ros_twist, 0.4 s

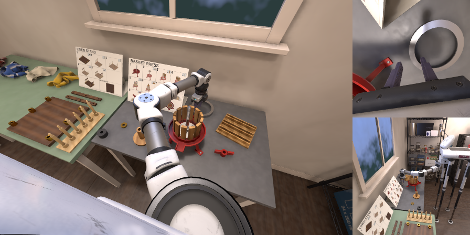R 847 91 83, -1 0 -100, 95 -31 -1, 43. Base. Camera 242 25 691, 60 21 -77, 33 -94 0

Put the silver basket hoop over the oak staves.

twist: {linear: {x: 0.007, y: 0.004, z: -0.051}, angular: {x: 0.00, y: 0.00, z: -0.05}}
gripper: {position: 0.043}
cmd_vel: {linear: {x: 0.000, y: 0.000}, angular: {z: 0.000}}
